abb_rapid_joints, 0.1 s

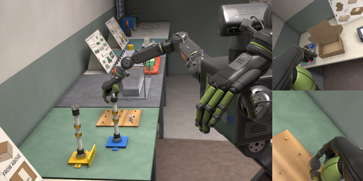R joints 38 104 -61 85 116 -34 -19, 371 -633 88, -1 0 -100, 99 -12 -1, 13, tips 15 27 124, 16 67 125, 7 43 67, -10 40 60, -21 39 54. L joints 26 116 14 93 115 -90 9, 326 460 457, 0 0 -100, -100 0 0, 96, tips 15 12 123, 21 -106 124, 4 -106 125, -13 -107 122, -28 -104 102. Torso joints 353. Base. Camera 657 1010 757, -24 -91 -35, -96 27 -5
T_ROB_R: MoveAbsJ [37.8,103.9,-61.0,85.3,115.7,-33.6,-19.2], vmax, fine, tool0;
T_ROB_R: g_MoveTo 13.4;
T_ROB_R: Set_thumb [14.8,26.7,124.1];
T_ROB_R: Set_index [16.5,66.7,125.3];
T_ROB_R: Set_middle [6.6,43.4,67.4];
T_ROB_R: Set_ring [-9.6,40.1,59.7];
T_ROB_R: Set_little [-21.0,39.3,54.1];
T_ROB_L: MoveAbsJ [25.7,116.0,14.1,92.8,115.5,-90.3,8.7], vmax, fine, tool0;
T_ROB_L: g_MoveTo 96.0;
T_ROB_L: Set_thumb [15.0,12.0,123.1];
T_ROB_L: Set_index [21.1,-105.7,124.2];
T_ROB_L: Set_middle [4.0,-106.2,125.3];
T_ROB_L: Set_ring [-12.6,-106.9,121.5];
T_ROB_L: Set_little [-28.2,-104.4,102.2];
Set_torso [353.3];
Set_base [0.0,0.0,0.0];

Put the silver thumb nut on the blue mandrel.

T_ROB_R: MoveAbsJ [41.1,104.7,-58.9,86.8,119.0,-40.3,-26.8], vmax, fine, tool0;
T_ROB_R: g_MoveTo 0.4;
T_ROB_R: Set_thumb [16.9,46.9,118.2];
T_ROB_R: Set_index [18.6,46.8,119.0];
T_ROB_R: Set_middle [6.6,43.4,64.4];
T_ROB_R: Set_ring [-9.6,41.1,56.7];
T_ROB_R: Set_little [-20.7,39.6,52.7];
